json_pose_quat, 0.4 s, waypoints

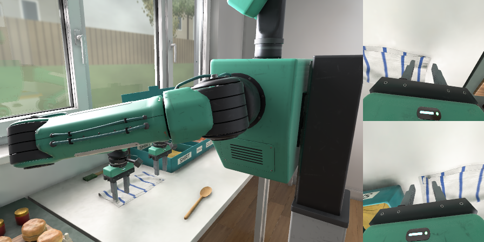R 530 -98 48, 0 0 -100, 1 100 0, 46. L 529 144 47, 0 -1 -100, 2 100 -1, 46. Base. Camera -145 709 543, 55 -80 -24, -82 -57 0
{"right": {"position": [0.530, -0.098, 0.048], "rotation": [0.002, -0.007, -1.000, 0.000], "gripper": 0.046}, "left": {"position": [0.529, 0.144, 0.047], "rotation": [0.002, -0.009, -1.000, 0.003], "gripper": 0.046}, "base": [0.000, 0.000, 0.000]}

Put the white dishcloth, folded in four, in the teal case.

{"right": {"position": [0.530, -0.097, 0.076], "rotation": [0.001, -0.006, -1.000, 0.000]}, "left": {"position": [0.530, 0.144, 0.074], "rotation": [0.002, -0.009, -1.000, 0.002]}}
